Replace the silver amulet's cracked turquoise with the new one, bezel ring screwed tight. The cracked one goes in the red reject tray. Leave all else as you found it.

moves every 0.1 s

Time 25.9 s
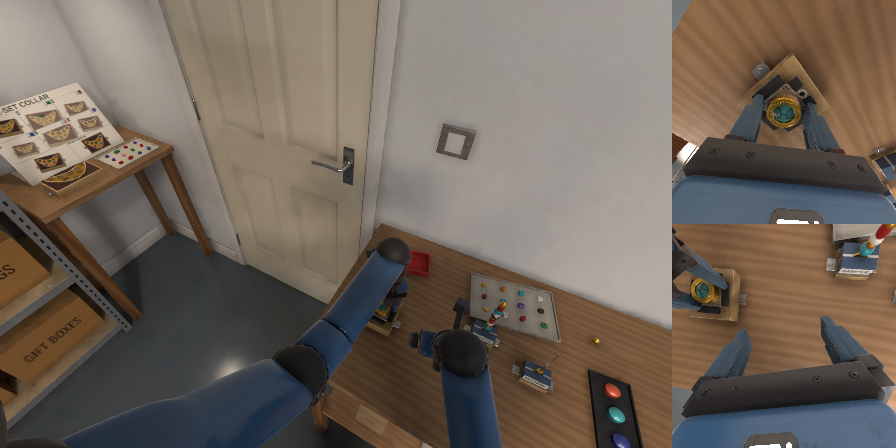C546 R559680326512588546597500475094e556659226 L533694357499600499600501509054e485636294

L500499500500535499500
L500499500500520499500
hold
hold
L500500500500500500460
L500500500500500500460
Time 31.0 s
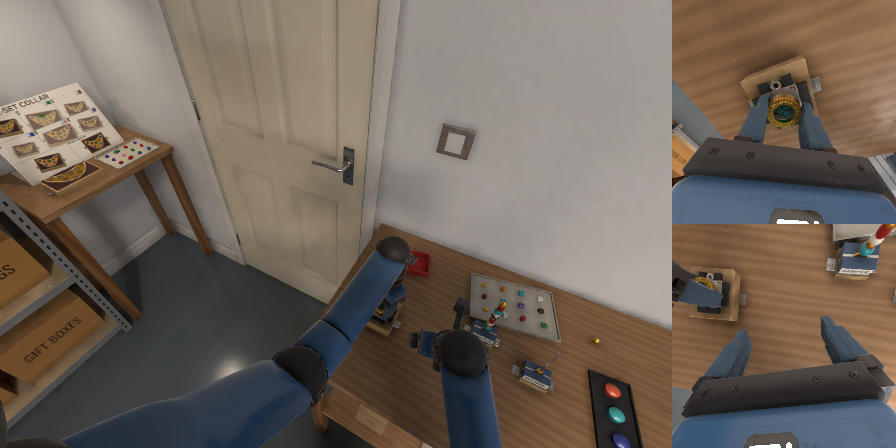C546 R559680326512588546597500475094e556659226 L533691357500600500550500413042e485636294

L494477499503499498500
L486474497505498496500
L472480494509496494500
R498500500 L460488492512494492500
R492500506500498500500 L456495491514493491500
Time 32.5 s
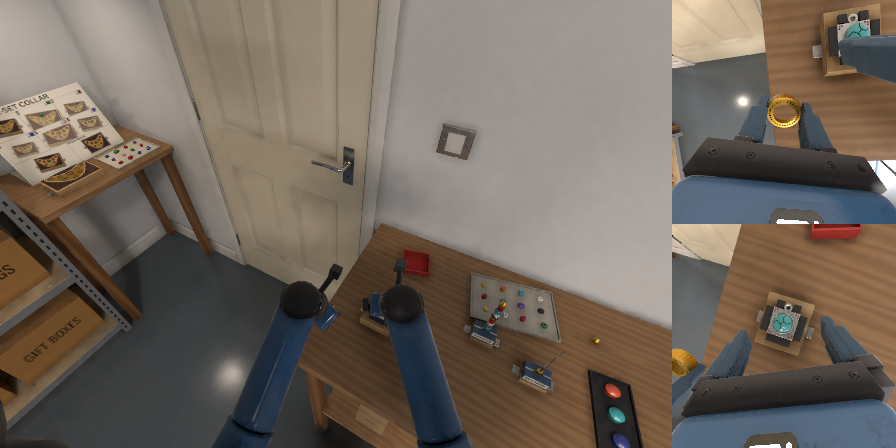C546 R533681354502586551600500496094e551657250 L496682350519588543570519431042e454658257

R498499502501499500500 L500499499
hold
hold
R500500500
hold
R500504503500500500460
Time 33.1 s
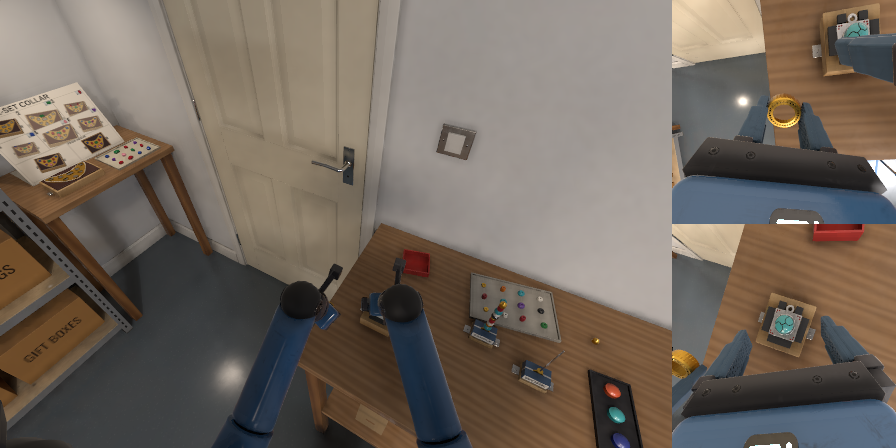C546 R533681354502586551600500497094e551657251 L496682350519588543570519431042e454659257

R500511507500500500460
R500516509500500500460
R500517510
R500515509500500500465
R500510506
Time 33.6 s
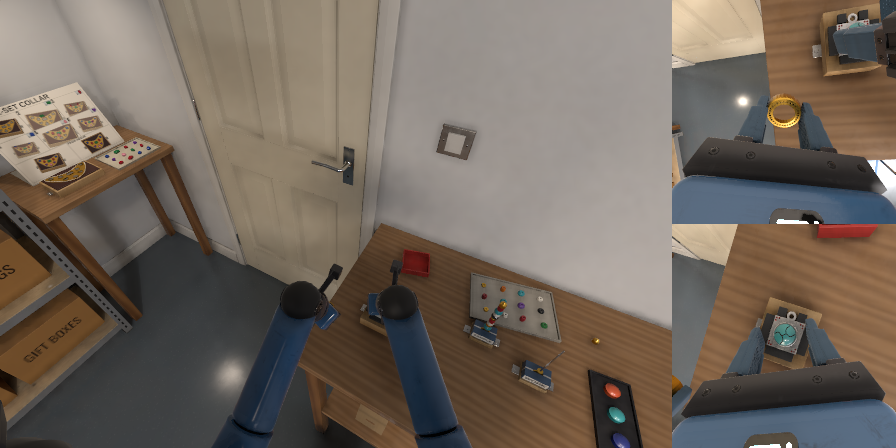C546 R533689359502586551600500497050e550657253 L496682350519588543570519431042e454659257

R501505503
hold
R500500500
R500500500500500500460
R500500500500500500460
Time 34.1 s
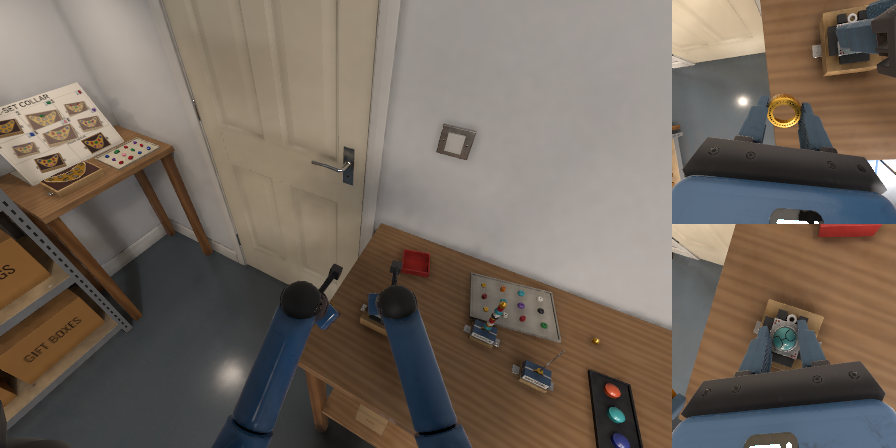C545 R533691360502586551600500497029e550657254 L496682350519588543570519431042e454658257

R500500500500500500471
hold
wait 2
R500494500
R501488501
R506482509500502500500
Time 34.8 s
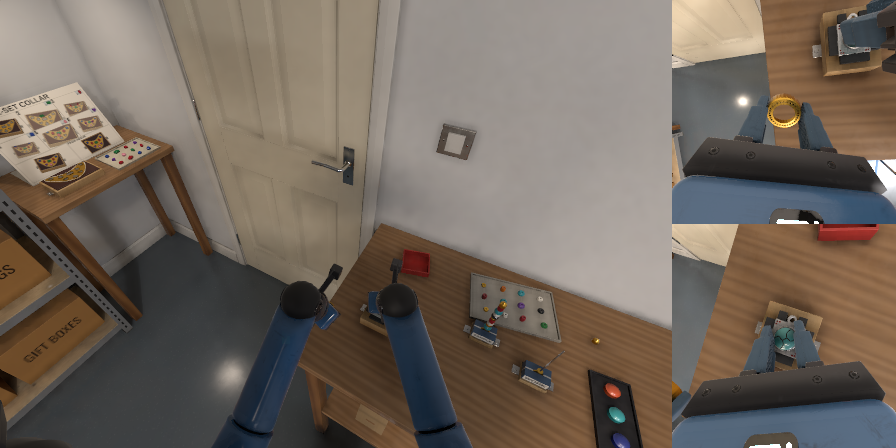C546 R533688360502586551600500497028e550656254 L496682350519588543570519431042e454659257

R513481518500504500500
R522487529500506500500
R527494537500507500500
R529499540500507500500
R530502539500507500500
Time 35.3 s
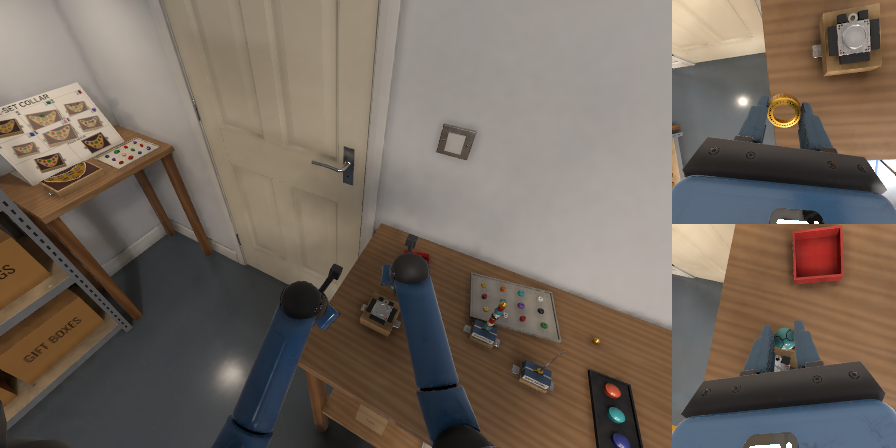C546 R545683376507586550599500486028e551651269 L496682350519588543570519431042e454659257

R530505539501507500500
R529506539501507500500
R528507538501506500500
R526508535501505500500
R521507528500504499500
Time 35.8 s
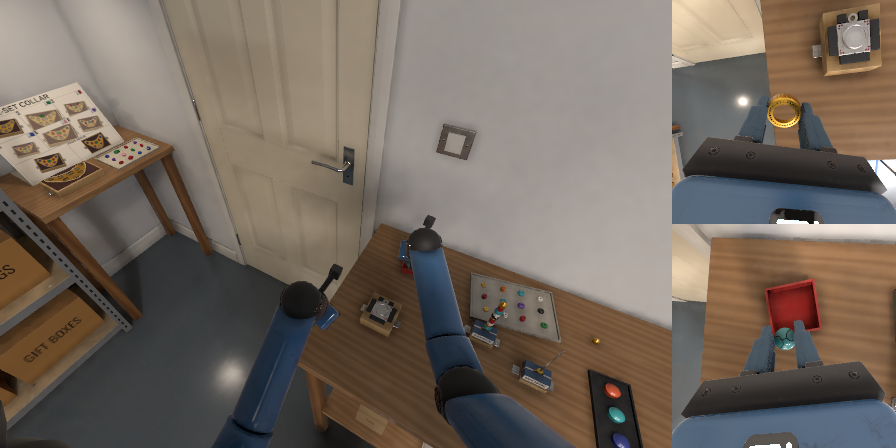C545 R560686395512586549597500475028e555640288 L496682350519588543570519431042e454659257

R514505519500503499500
R507502509
R502500502
hold
hold
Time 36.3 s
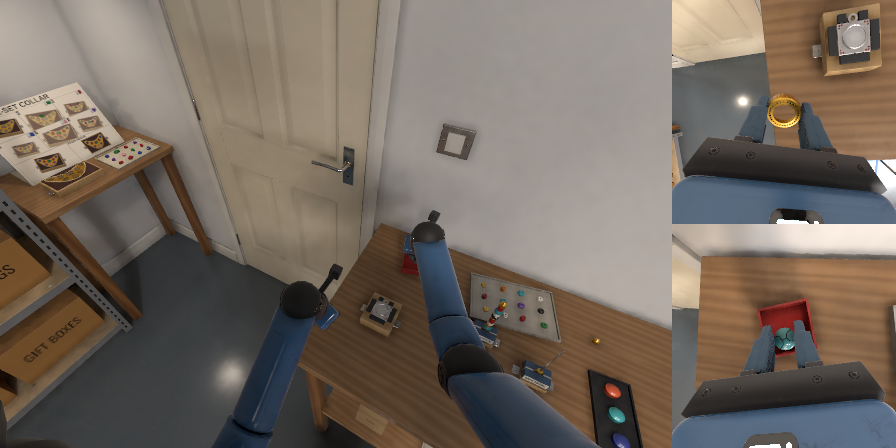C545 R565688402515586549596499472028e556635294 L496682350519588543570519431042e454659257

R502507503
R504516506
R504520505
R502520502
R501514500
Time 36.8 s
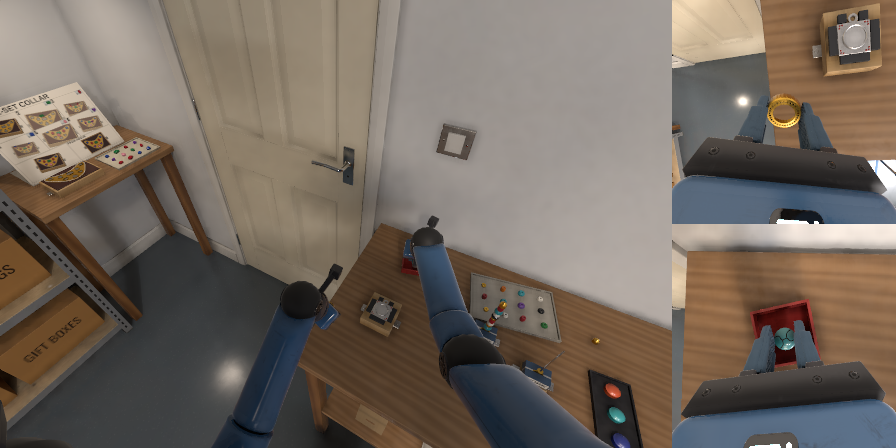C546 R566696404515586549596499472028e556632296 L496682350519588543570519431042e454658257

R500509499500500500510
R500504500
R500501500
hold
hold
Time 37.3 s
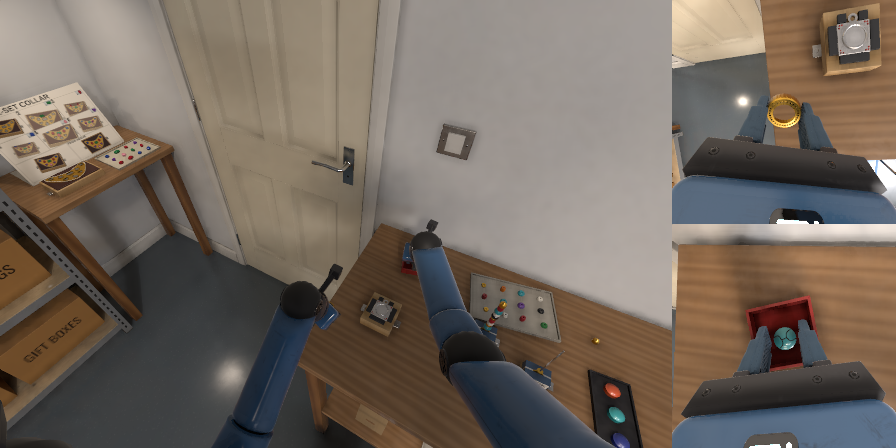C545 R567699404515586549596499472039e557632297 L496682350519588543570519431042e454659257

hold
hold
hold
hold
R500488500
R501475499500501500504
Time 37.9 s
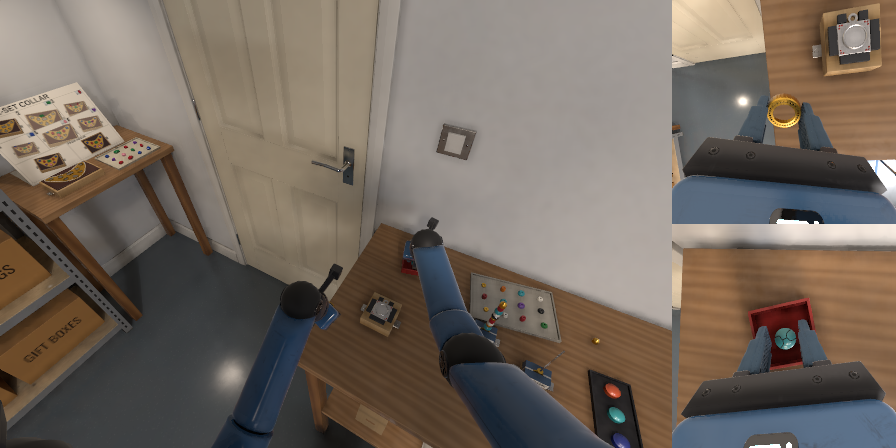C546 R567695404515586549596499472038e557632297 L496682350519588543570519431042e454659257

R509465495500502500500
R520462490500503500500
R533466485500506501500
R542473481500508501500
R547477479500508500500
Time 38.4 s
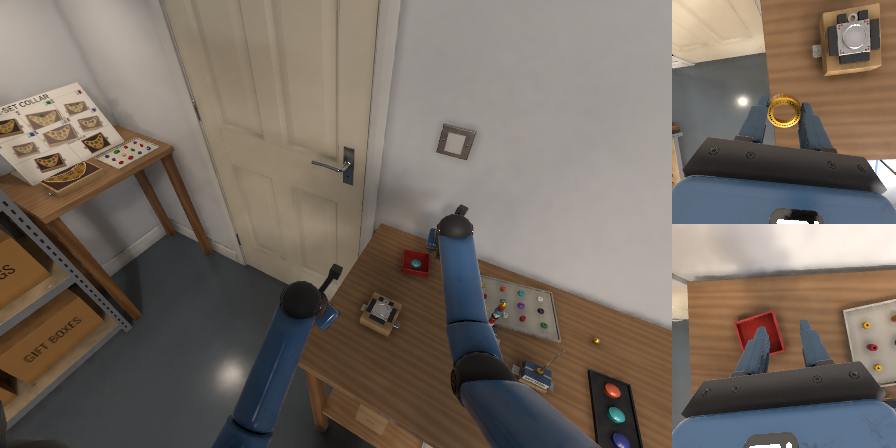C545 R582678397519586547593500462042e561638291 L496682350519588543570519431042e454658257

R547479477500508499500
R546481474500509500500
R545483471500510500500
R544487468499510500500
R544489465499509500500
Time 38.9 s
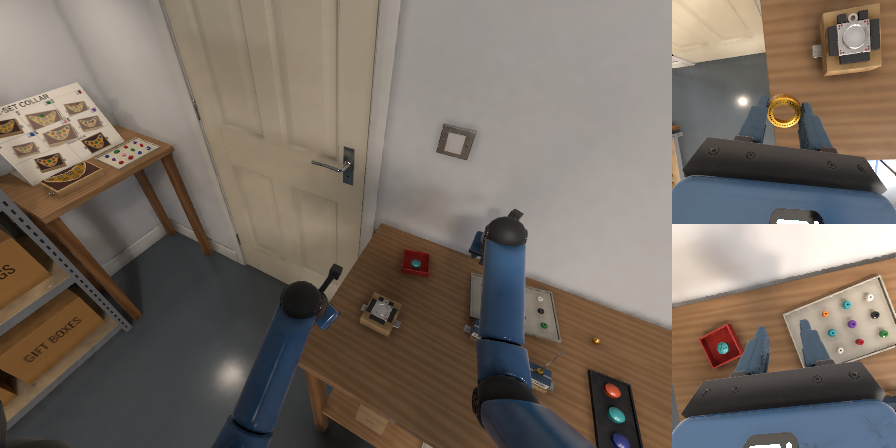C546 R604669383526586544586500449042e569642283 L496682350519588543570519431042e454659257

R542491463499509499500
R540493462500510499500
R539495461500511500500
R539496459500511500500
R538497458499510500500
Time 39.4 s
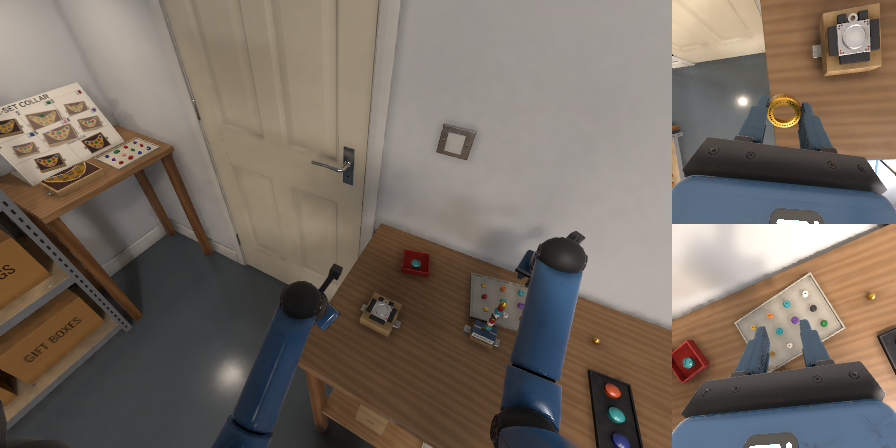C546 R628665359534586538574500432042e575647273 L496682350519588543570519431042e454658257

R537499458499511500500
R536500457500511500500
R536500457500511500500
R535501456499511500500
R534501456499512499500
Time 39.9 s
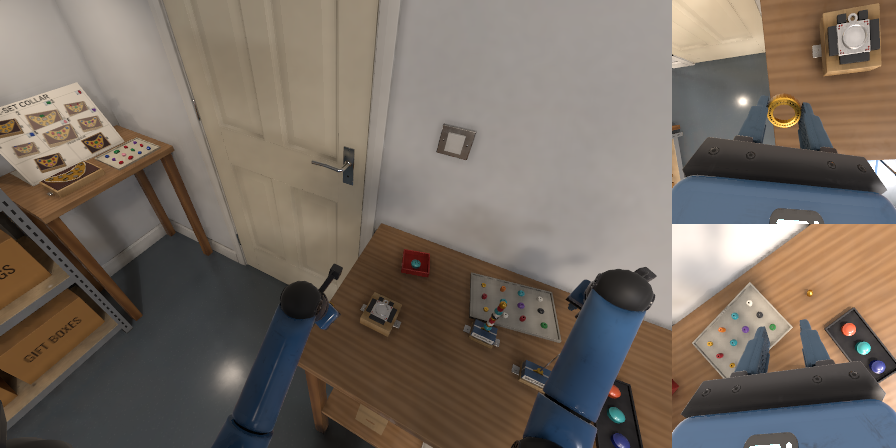C545 R648666335541586530558500419042e579651263 L496682350519588543570519431042e454658257

R532503454500512499500
R531505454500512500500
R528508453499512500500
R524511452500511500500
R515518453500510500500
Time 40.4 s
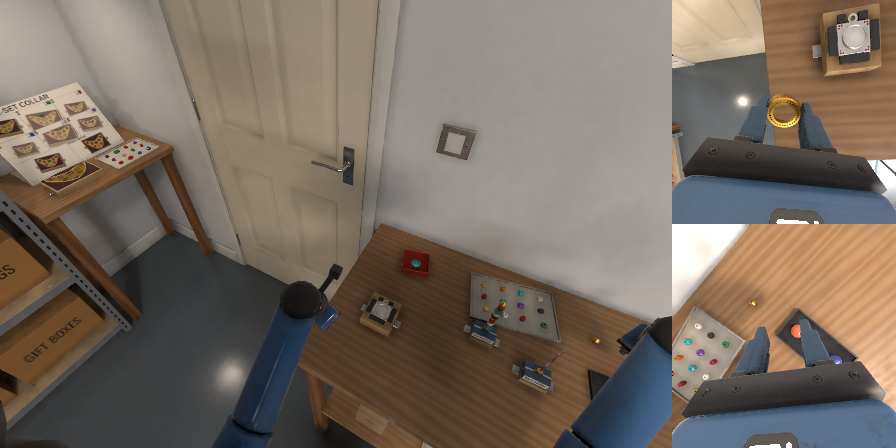C546 R663670309546586520539501408042e580654253 L496682350519588543570519431042e454658257

R503526457499508500500
R488533466499505499500
R478536475500503499500
R480532483
R488524491
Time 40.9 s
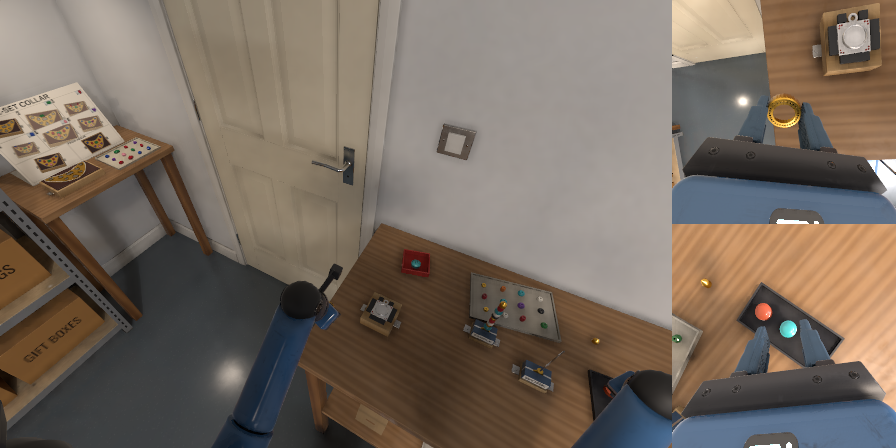C545 R656686295548586517533500405042e567658240 L496682350519588543570519431042e454659257

R495514496
R499505499
hold
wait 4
R500499500
hold
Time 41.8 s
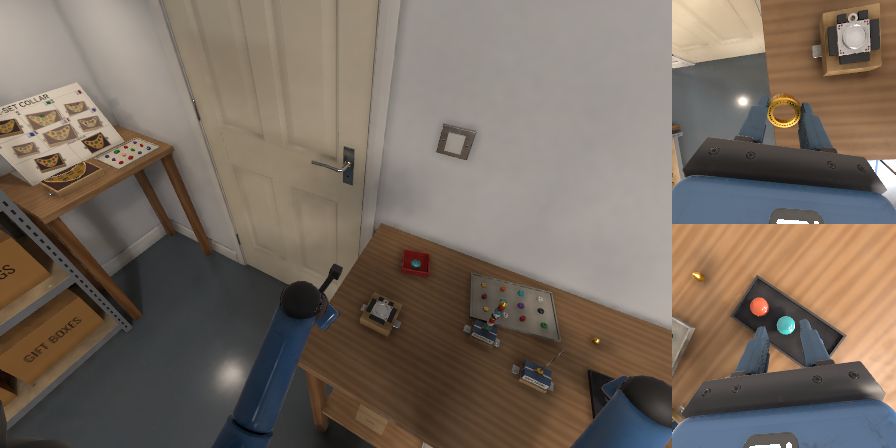C546 R655690294548586517533500405042e564659238 L496682350519588543570519431042e454659257

hold
hold
R505507500
R510515501
R511517502
R509516502
